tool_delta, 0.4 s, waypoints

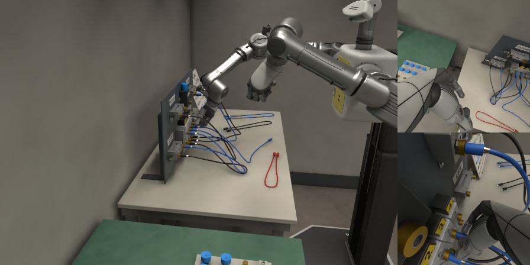R -16 622 1634, -55 79 -28, 15 43 89, 4, tips 17 36 122, 19 63 124, 7 49 67, -11 46 60. L 211 306 1111, 28 70 66, 75 -59 31, 13, tips 16 -31 122, 18 -71 123, 7 -47 80, -11 -43 71. Base. Camera 759, 0 37 93, 100 0 0

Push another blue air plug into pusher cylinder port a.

R508491459502499498508t499495500i499508500m500498511r500497510 L543535586501491517499t500500500i500500500m500501500r500500500 B500500500
